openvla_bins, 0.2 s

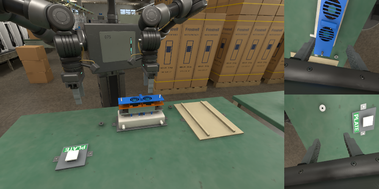R -261 12 556, -2 87 49, 20 48 -85, 56. L 29 -38 636, -2 87 49, -22 -48 85, 74. Base. Camera 472, 2 -88 -48

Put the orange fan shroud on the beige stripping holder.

128 128 128 128 128 128 131 112 146 125 127 131 129 172 128 128 128
